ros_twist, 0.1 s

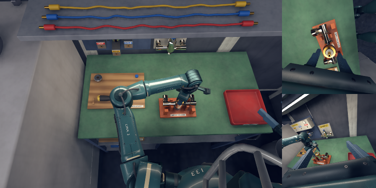R 393 -202 386, 79 54 -29, 53 -84 -12, 110. L 473 92 152, 0 -1 -100, -95 31 0, 54. Base. Camera 88 240 994, 40 7 -91, 19 -98 1

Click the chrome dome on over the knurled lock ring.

right_twist: {linear: {x: 0.000, y: 0.000, z: 0.000}, angular: {x: 0.00, y: 0.00, z: 0.00}}
right_gripper: {position: 0.110}
left_twist: {linear: {x: 0.012, y: 0.096, z: 0.106}, angular: {x: -0.14, y: 0.01, z: 0.52}}
left_gripper: {position: 0.064}
cmd_vel: {linear: {x: 0.000, y: 0.000}, angular: {z: 0.00}}
